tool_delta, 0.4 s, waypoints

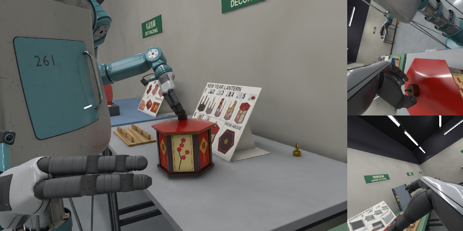R -61 120 289, 94 13 31, 34 -43 -84, 96, tips 15 -12 123, 21 106 124, 4 106 125. L 10 170 950, 46 89 1, 1 -2 100, 44, tips 16 -17 124, 21 -76 125, 4 -76 125. Base. Camera 385, -1 19 98, 100 7 0

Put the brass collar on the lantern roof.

L493500487500500500499t500501500i500499500m500500500 B500500500
